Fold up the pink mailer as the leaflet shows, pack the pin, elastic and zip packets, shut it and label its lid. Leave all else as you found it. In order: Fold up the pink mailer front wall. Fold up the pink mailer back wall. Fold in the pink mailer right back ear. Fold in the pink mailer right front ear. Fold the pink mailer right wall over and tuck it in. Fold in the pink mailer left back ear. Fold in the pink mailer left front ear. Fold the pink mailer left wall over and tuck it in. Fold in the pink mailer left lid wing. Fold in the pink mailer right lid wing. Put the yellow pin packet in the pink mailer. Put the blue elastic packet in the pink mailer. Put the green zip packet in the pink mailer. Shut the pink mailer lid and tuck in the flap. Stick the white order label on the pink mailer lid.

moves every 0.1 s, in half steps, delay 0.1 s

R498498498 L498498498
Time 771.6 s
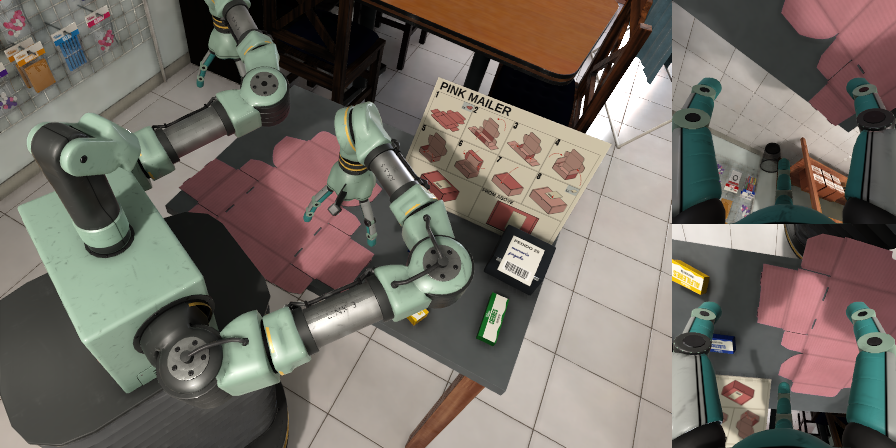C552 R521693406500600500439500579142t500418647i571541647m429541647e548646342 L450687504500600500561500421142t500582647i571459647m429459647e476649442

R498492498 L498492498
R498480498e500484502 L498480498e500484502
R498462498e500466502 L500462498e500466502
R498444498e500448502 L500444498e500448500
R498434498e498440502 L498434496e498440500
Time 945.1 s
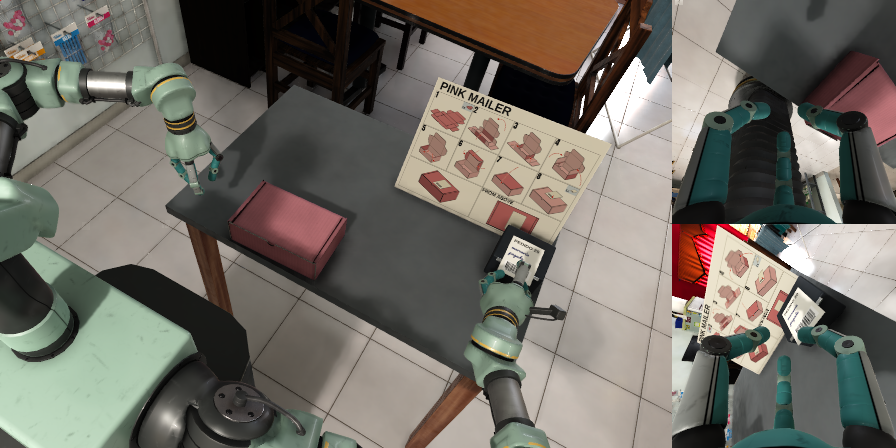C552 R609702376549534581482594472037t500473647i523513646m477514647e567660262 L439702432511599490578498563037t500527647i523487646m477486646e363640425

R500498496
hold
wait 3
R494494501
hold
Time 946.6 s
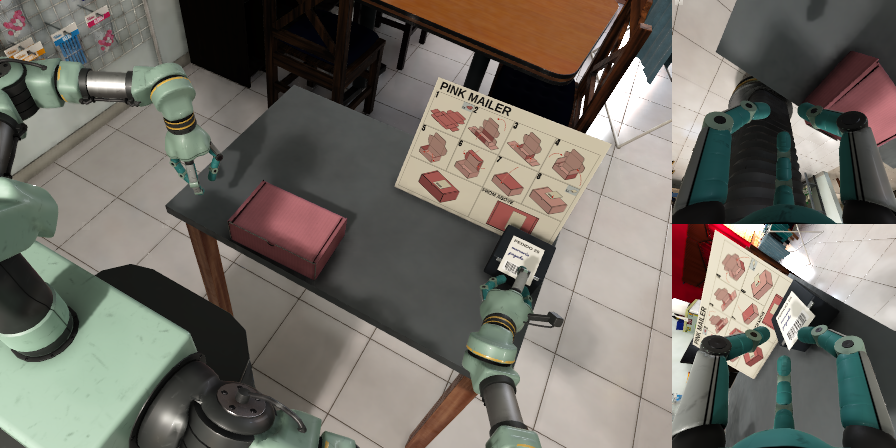C552 R610707377550528582485596476037t500473647i523513646m477514647e566664263 L439702432511599491578497563037t500527647i523487646m477486646e363640425

R517556531517500490500
R519536533511500493500
R517522533
R517508533
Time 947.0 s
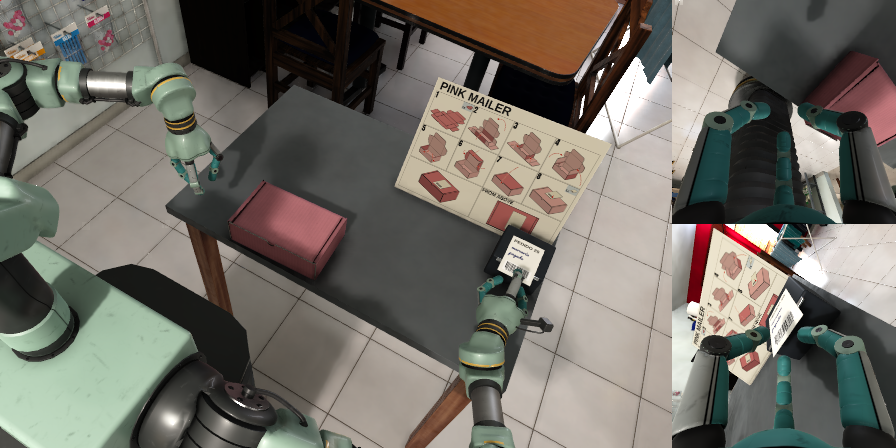C552 R613717382551518584490598485037t500473647i523513646m477514647e563680269 L439702432511599490578498563037t500527647i523487646m477486646e363640425

R515502529
R510498521
hold
hold
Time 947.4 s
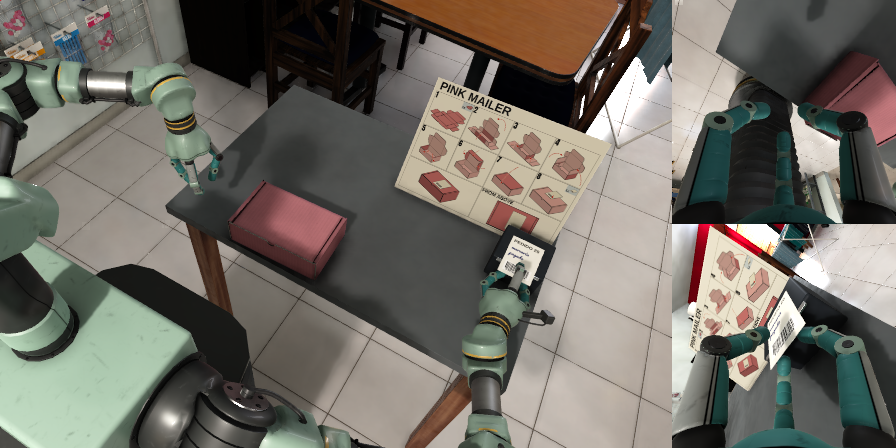C552 R616718387551517584491598485037t500473647i523513646m477514647e562683274 L439702432511599490578498563037t500527647i523487646m477486646e363640425

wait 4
R500496498
hold
hold
R498496498
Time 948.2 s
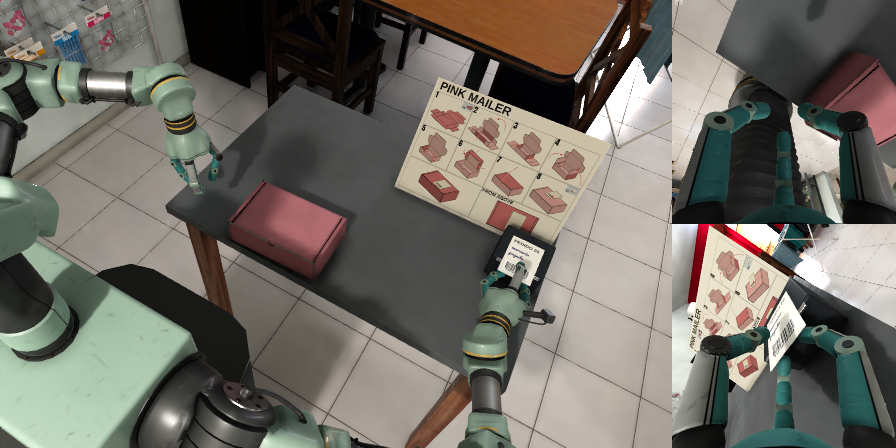C552 R616718387551518584491598485037t500473647i523513646m477514647e562684275 L439702432511599490578498563037t500527647i523487646m477486646e363640425

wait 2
Rt500506500i496498501m505497500 Lt500492500i493504500m507504500
Lt500497499i497502499m503502499
Rt500506500i496497500m505497500 Lt500488495i485508493m515509493
Rt500506500i494497500m505497500 Lt500495500i496502500m504503500
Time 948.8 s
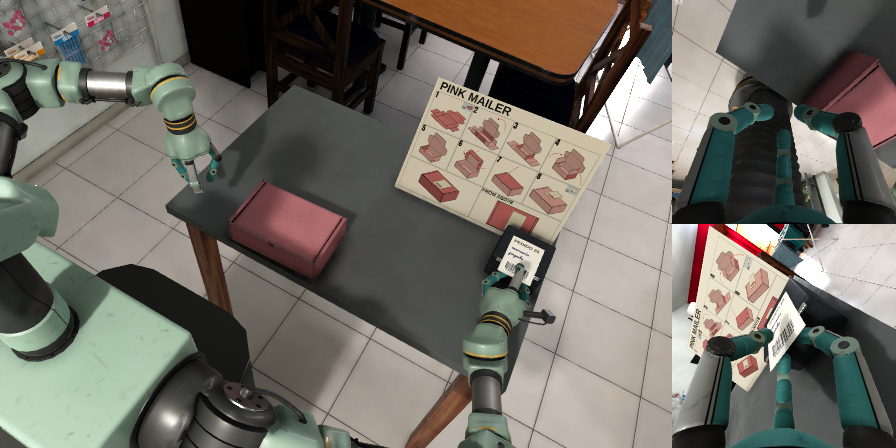C552 R616718387551518584491598485029t500478647i520512647m481511647e562684275 L439702432511599490578498563027t500522646i519489646m481489646e363640425

Rt500506500i495497500m505497500 Lt500499502i499500502m501501502
Rt500506500i495497500m505497500 Lt500501502i502499503m498499503
Rt500506499i494497499m505497499 Lt500497498i496503498m504502498
Rt500506499i494497499m505497499 Lt500486493i483510490m517510490
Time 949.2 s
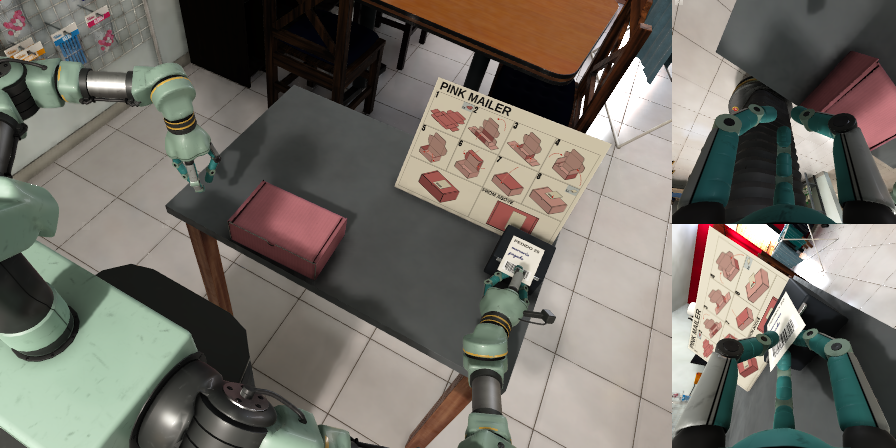C552 R616718387551518584491598485016t500485647i514508647m486508647e562684275 L439702432511599490578498563019t500518646i515491646m485491646e363640425

Rt500505500i495497500m505497500 Lt500498500i497501499m503502499
Rt500504500i496497500 Lt500495498i493504496m507504496
Rt500504500i496497500m504497500 Lt500506504i507496505m493495505
Rt500500499i495497500m505497500 Lt500500501i500500501m500500501
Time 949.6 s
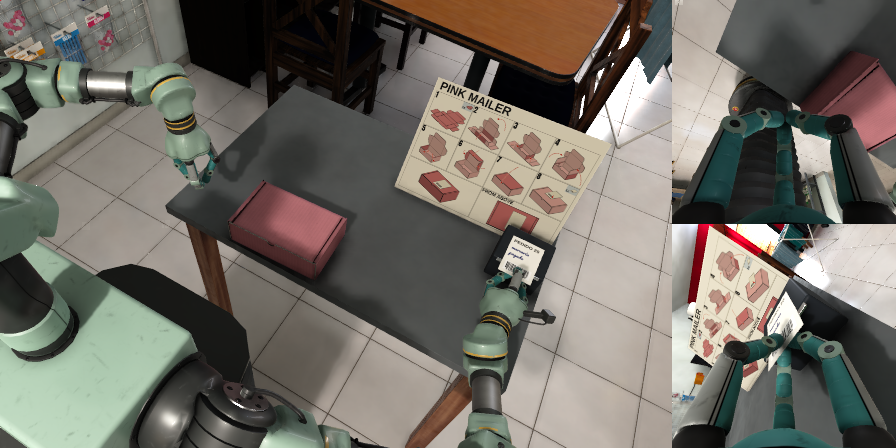C552 R616718387551518584491598485004t500491647i509505647m491506647e562684275 L439702432511599490578498563001t500511643i507496642m493497642e363640425

Rt500500499i495497499m505497499 Lt500505503i506496504m494496504
Rt500511494i487492491m513492491
Rt500522488i476486480m524486480
Rt500529481i468482469m531482469
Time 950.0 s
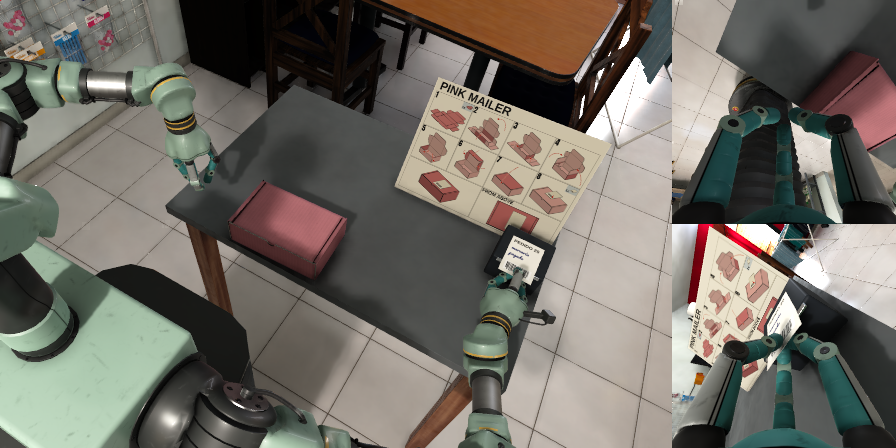C552 R616718387551518584491598485000t500491646i506503647m494503646e562684275 L439702432511599490578498563013t500515646i513493646m488493646e363640425

hold
Rm530482471
hold
hold
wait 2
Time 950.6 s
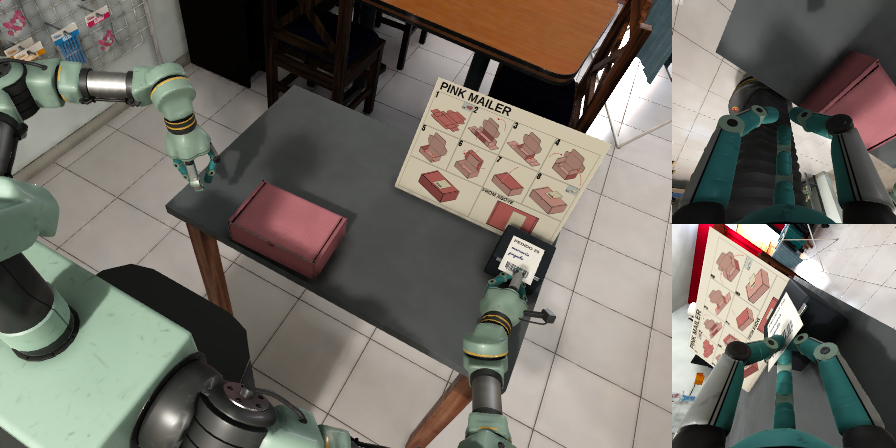C552 R617718387551517584491598485000t500493646i505503646m495504646e562684275 L439702432511599490578498563015t500516647i513492646m487492646e363640425

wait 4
R496490498
R496482498
R496470496
R496458494502500498500
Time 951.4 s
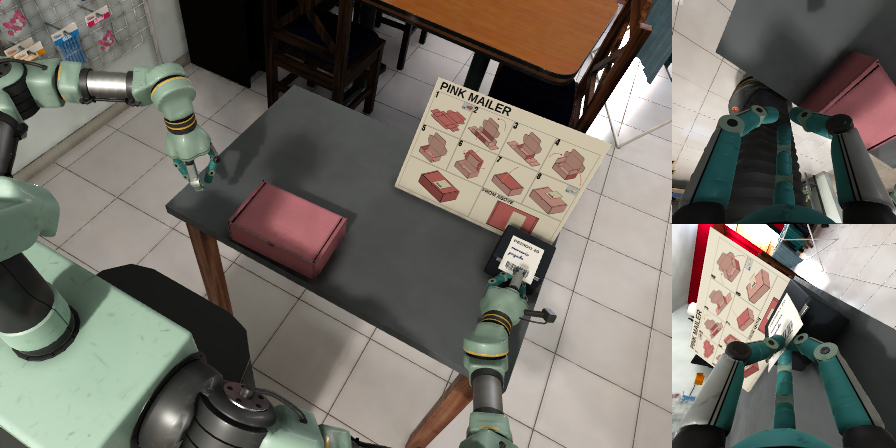C552 R617716387551517584491598485000t500493646i505504646m495504646e562683275 L439702432511599490578498563015t500516647i513492646m487492646e363640425

R491448489504500498500
R489434483508500495500
R486434481510500495500
R488438479510500495500
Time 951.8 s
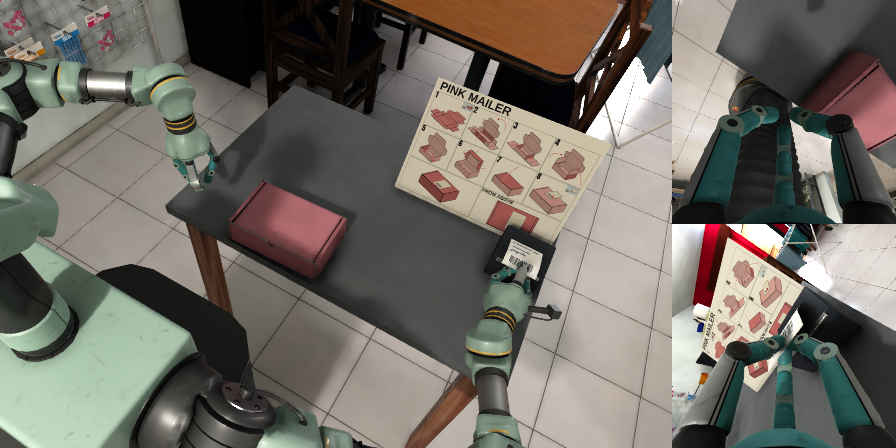C552 R615708385551515585492599488000t500493646i505504646m495504646e564678272 L439702432511599490578497563015t500516647i513492646m487492646e363640425

R489452485508500495500
hold
R496486496
hold
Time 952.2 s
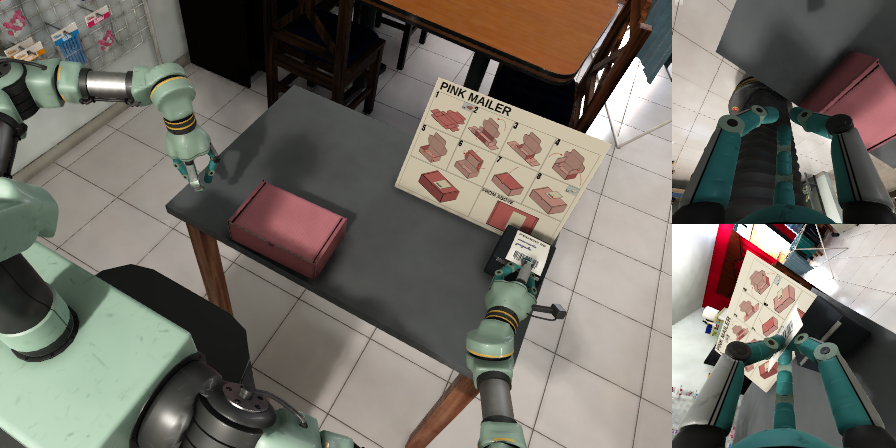C552 R614701383551510585494599492000t500493646i505504646m495504646e564675268 L439702432511599491578497563015t500516647i513492646m487492646e363640425

hold
hold
hold
B499501499
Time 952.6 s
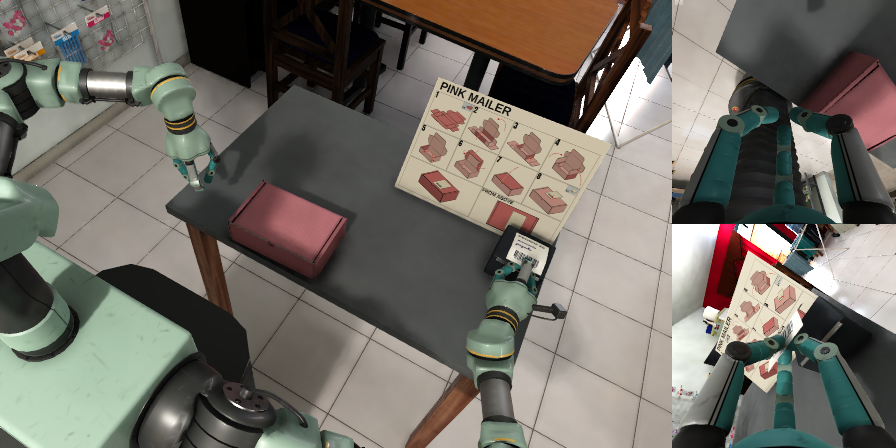C552 R614701383551510585495600492000t500493646i505504646m495504646e564675268 L439702432511599490578498563015t500516647i513492646m487492646e363640425

B494508492
B486520479
B478533466
B474539461
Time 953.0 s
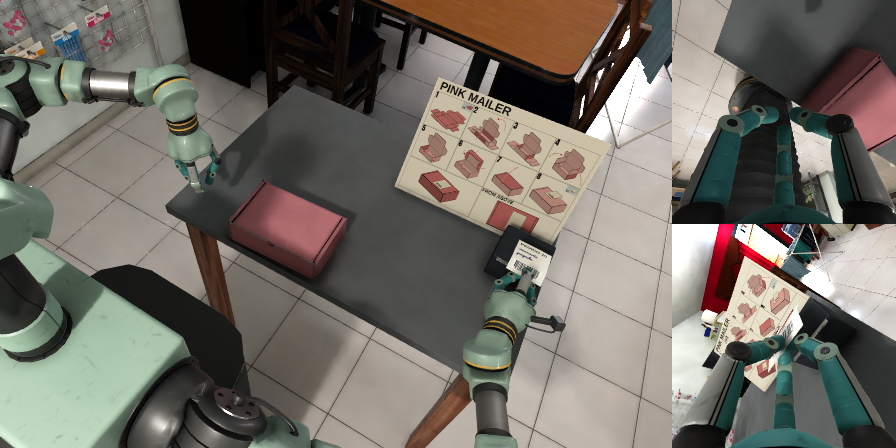C552 R612702375555510583494599492000t500493646i505504646m495504646e559675263 L439703431510599490580498559015t500516647i513492646m487492646e362640426

B475537463
B481527472
B491512486
hold
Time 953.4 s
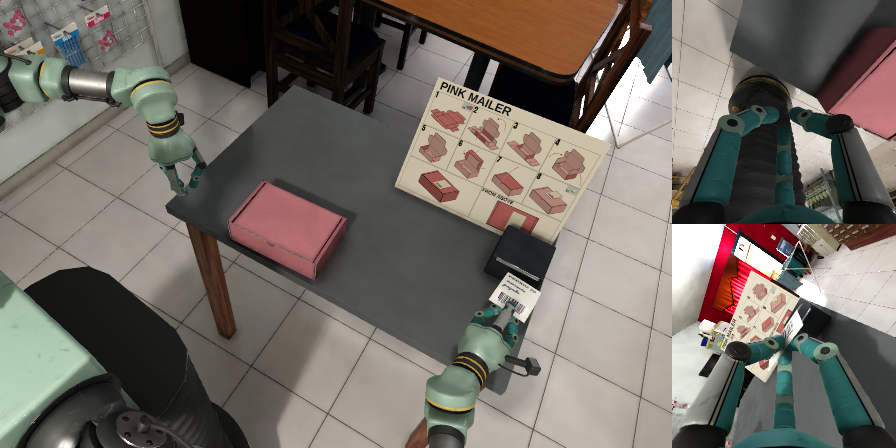C552 R598699355563509577495600492000t500493646i505504646m495504646e536675249 L431702428510599489586497551015t500516647i513492646m487492646e357640431

hold
hold
hold
hold
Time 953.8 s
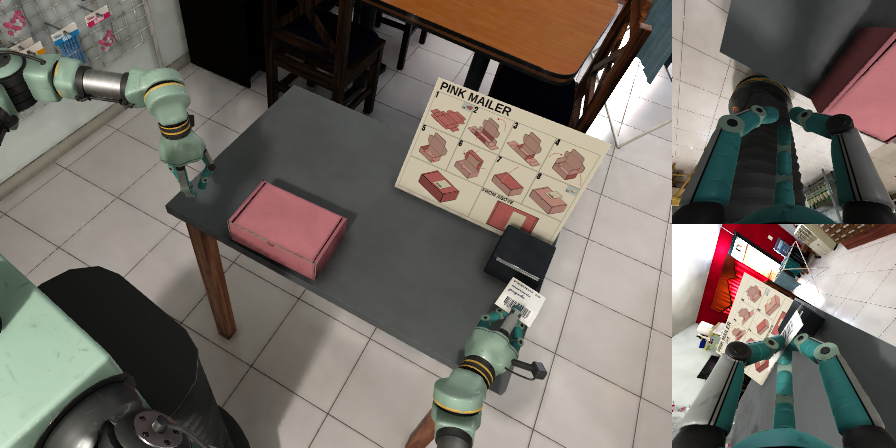C552 R602702356563510577493599492000t500493646i505504646m495504646e536675248 L436703428509599489586498551015t500516647i513492646m487492646e358640431

hold
hold
R502502500
hold
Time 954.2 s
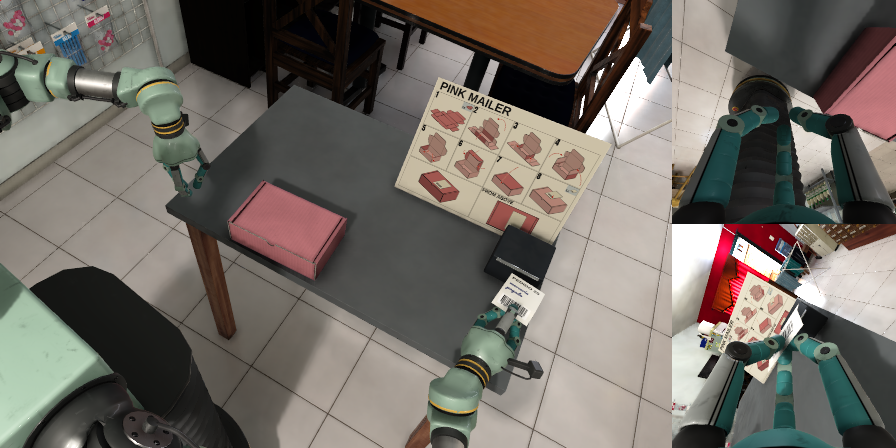C552 R600700355563510577494600492000t500493646i505504646m495504646e536675248 L433702428510599489586497551015t500516647i513492646m487492646e358640431

hold
hold
hold
R479496508 L516494501502496500500
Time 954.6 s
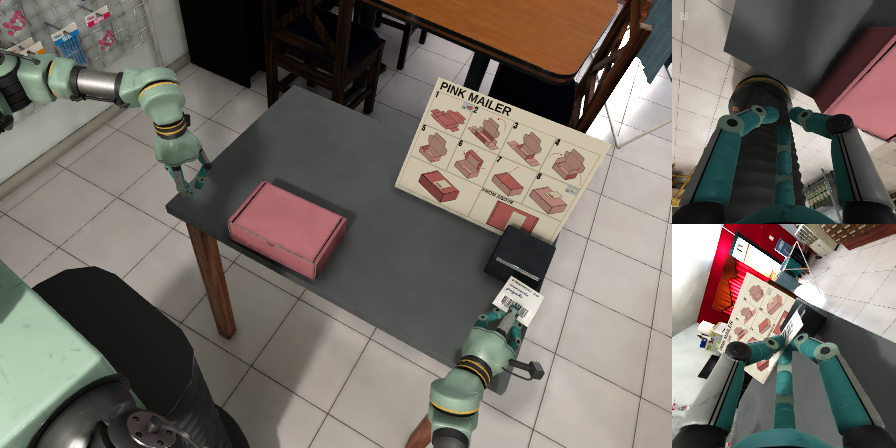C552 R601701355563510577494600492000t500493646i505504646m495504646e536675248 L434702428509599489586498551015t500516647i513492646m487492646e358640431

R458498520498498500500 L543488504502490502500
R427500534498496502500 L579480507506484503500
R404500546496494502500 L605474509508478505500
R386498554496494502500 L621470510510474505500
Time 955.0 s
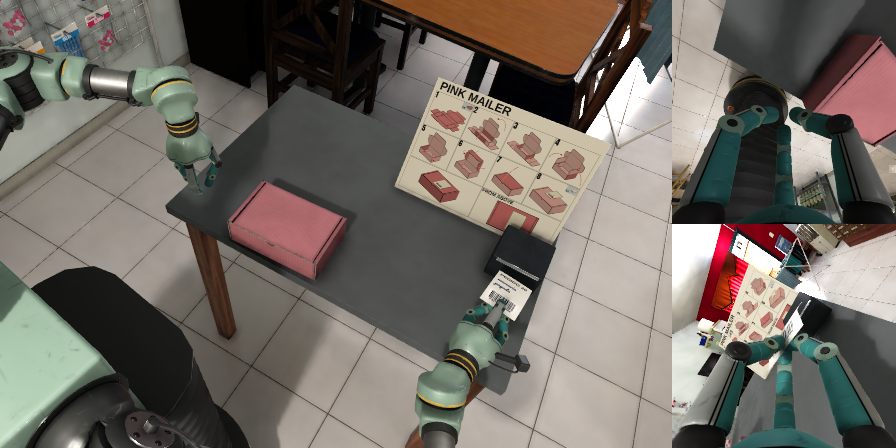C552 R591701360561511578493599491000t500493646i505504646m495504646e536675249 L445700429508599492582498558015t500516647i513492646m487492646e369639431

R378498557496494502500 L629468511510470505500
R376500557494494503500 L631466511510470505500
R375500559494494503500 L631466511510470505500
R377498559496494502500 L629466511510472503500
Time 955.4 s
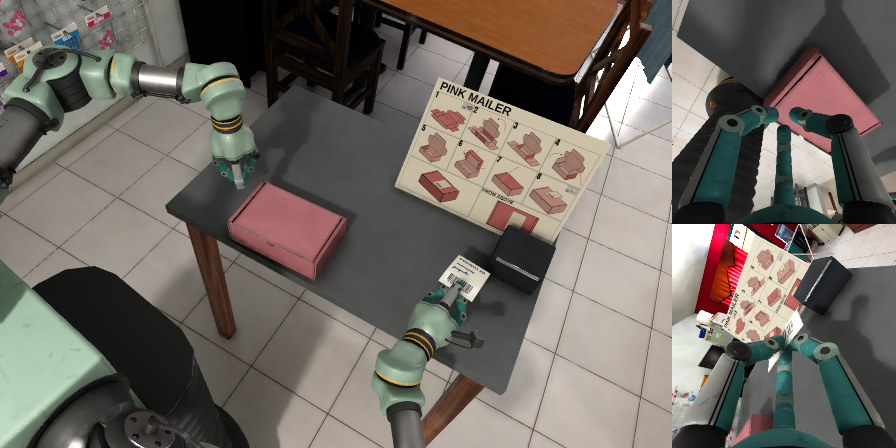C552 R573701369559514580492599489000t500493646i505504646m495504646e536677252 L464696431506600498572497569015t500516647i513492646m487492646e387635429

R375500559496494502500 L623468510510472503500
R377498559496492502500 L605472509510476501500
R375498559496492502500 L579478505508482501500
R374498557496492502500 L545486504506490499500
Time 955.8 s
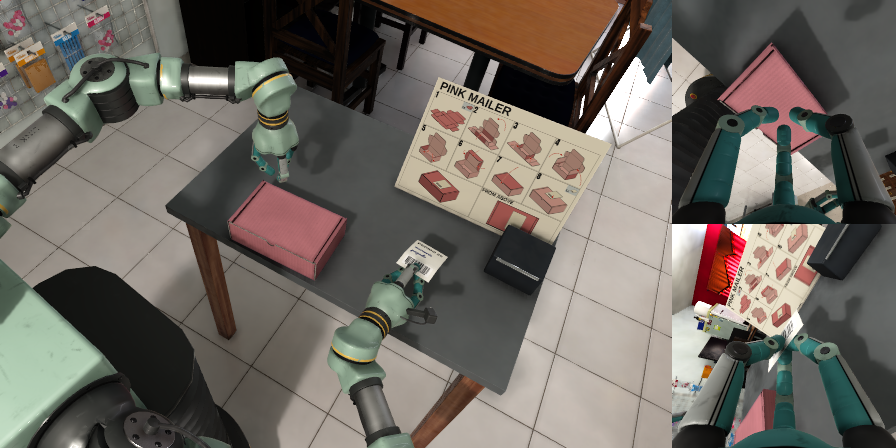C552 R553702379556517581491599486000t500493646i505504646m495504646e535684261 L485691433503600504561495579015t500516647i513492646m487492646e411632419

R375498559496494502500e477550588
R375498559496494502500e472550593
R375498559496494502500
R377500559496492502500
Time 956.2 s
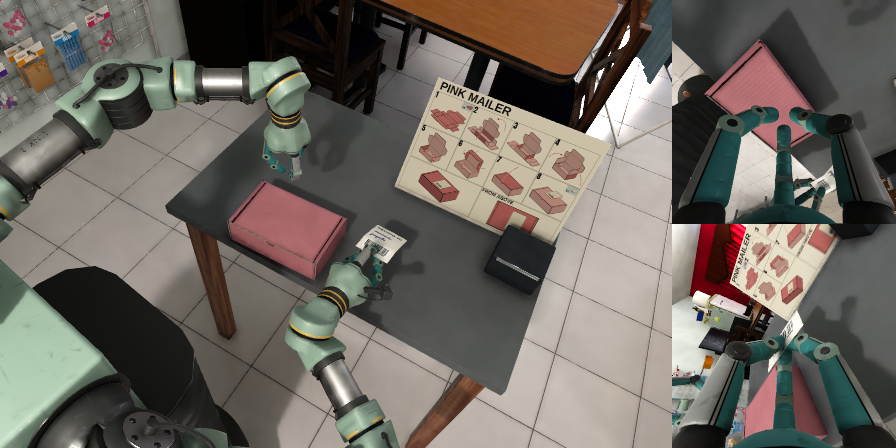C552 R532702389552519583490598483000t500493646i505504646m495504646e532692275 L489690433503600506558493581015t500516647i513492646m487492646e417631415

R378500557
R376500557496494502500
R374498557496494502500
R377498559496492502500
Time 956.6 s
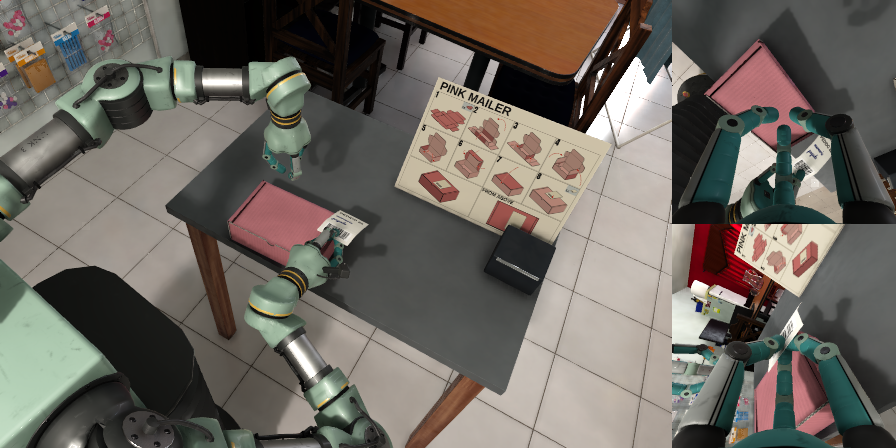C552 R512703399549522584489598481000t500493646i505504646m495504646e524702291 L489690433503600506558493581015t500516647i513492646m487492646e418631415

R382500556
R400500547498494500500
R423498535498496500500
R454496520
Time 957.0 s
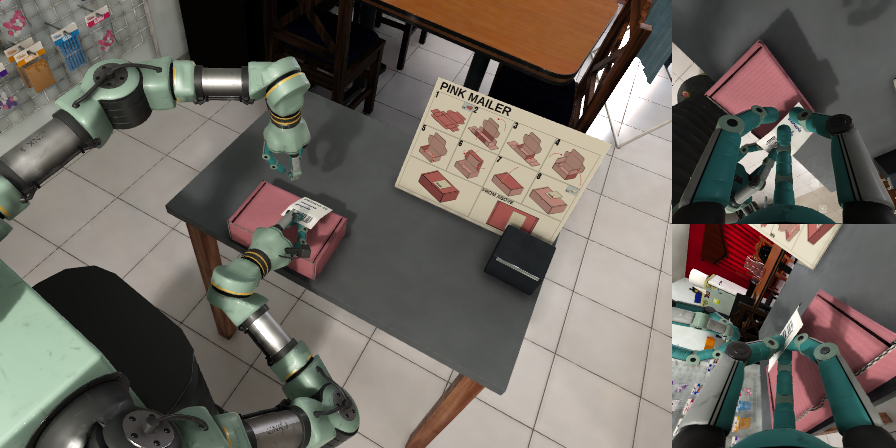C552 R493703409546524586489597479000t500493646i505504646m495504646e511709306 L489690434503600506558493581015t500516647i513492646m487492646e417631415

hold
hold
R498498498
hold
hold
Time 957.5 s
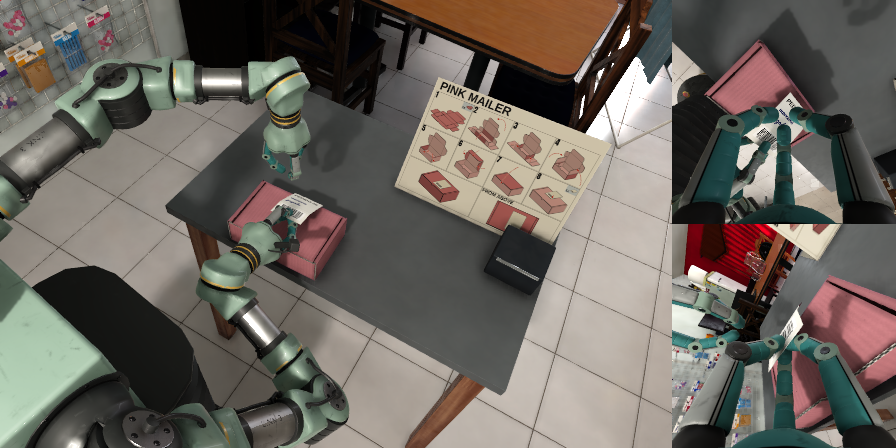C552 R489703410545524586489597478000t500493646i505504646m495504646e507710310 L489690433503600506558493581015t500516647i513492646m487492646e417631415

hold
hold
R500498498
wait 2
R500508498
R498518496500502500500 L500500496
R497526494498502502500 L509512489498496500500
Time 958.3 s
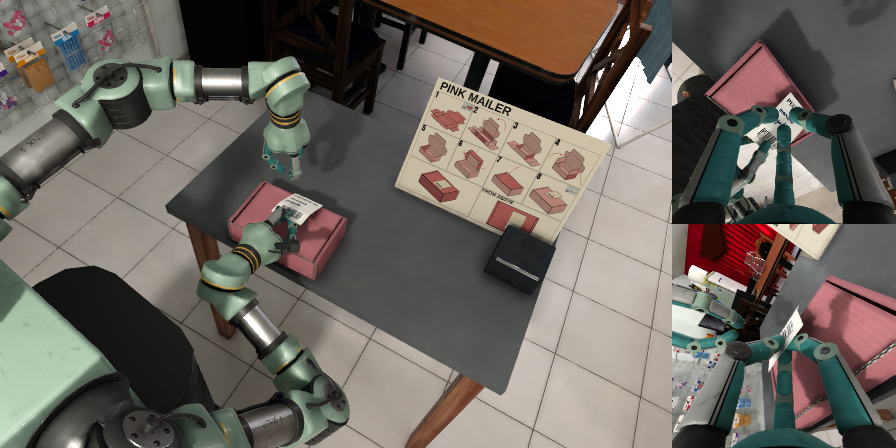C552 R489704410545524586489597478000t500493646i505504646m495504646e507710310 L489690434503600506558493581015t500516647i513492646m487492646e417631415

R495528492494504503500 L520528480496492500500
R495526488489502507500 L535550469492486503500
R493522487485502509500 L547568460490482505500
R493518487481500512500e497500508 L541584460492484505500
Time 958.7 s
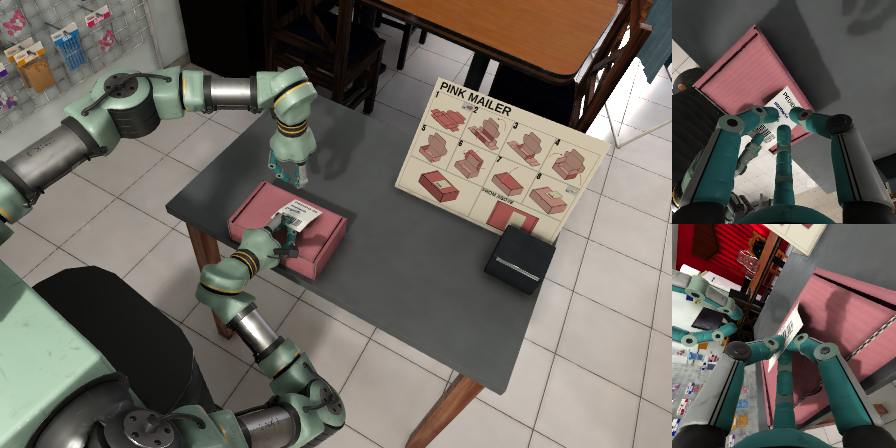C552 R489709409546529584486596475000t500493646i505504646m495504646e506712309 L493696430502600503554496584015t500516647i513492646m487492646e421634413

R493514489479500510500 L530588469494488503500
R496508494485500507500 L513580483
L501568492
L496554494
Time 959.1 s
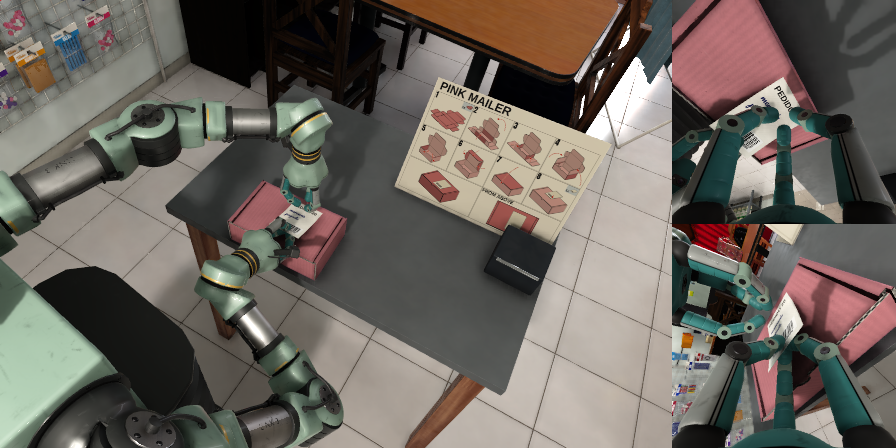C552 R488712408544540581481592465000t500493646i505504646m495504646e505713310 L498710426500600500549500587015t500516647i513492646m487492646e430644406

L496544496
L496526496
hold
Lm499500501
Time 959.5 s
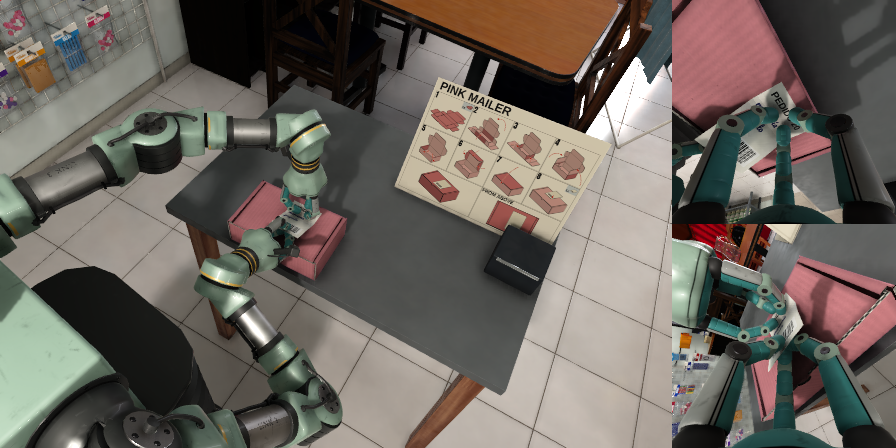C552 R488712408544540580481591465000t500494646i505504646m495504646e504713310 L498715426501600500548499588014t500515646i513492646m487492646e430648406

R498498498498500500500
R498500498490500505500
R500502500481500510500 L496514496m498500501
R500504502475500514500 L496504496t500502501i501501501
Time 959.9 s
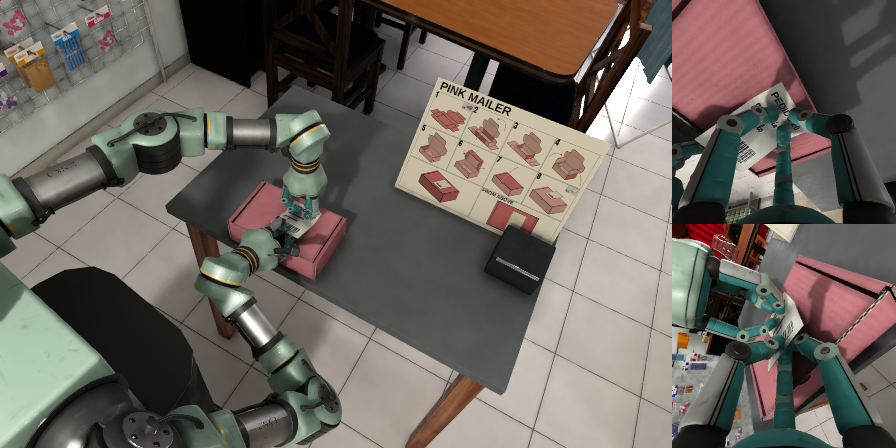C552 R488713408543543579479590462000t500494646i505504646m495504646e504713311 L498715426501600500548499588014t500515646i513492646m487492646e430648406

R500504502473500514500 L496492496
R500504502481500512500 L496480496m498500501
L496470494
L489472485m501500500
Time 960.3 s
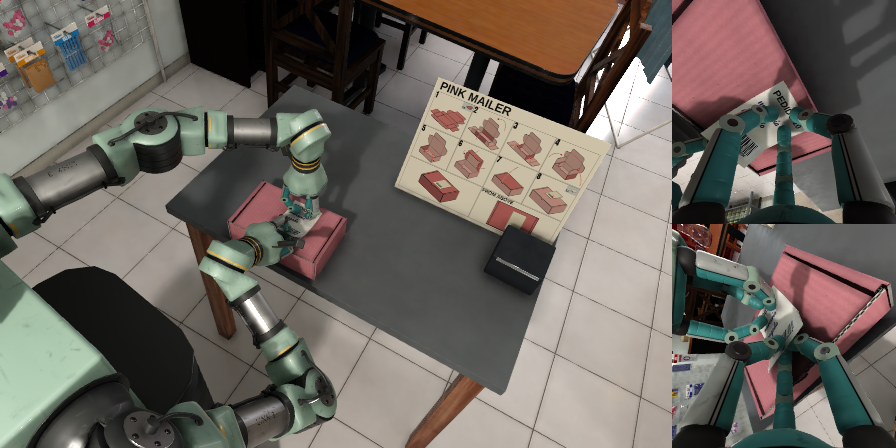C552 R488714408539557572472582451000t500494646i505504646m495504646e502712315 L498714426500600500548500587017t500517647i514493647m486492647e430648406

L482480471t500499500
L474494458i499500500
L470502450
L476514460
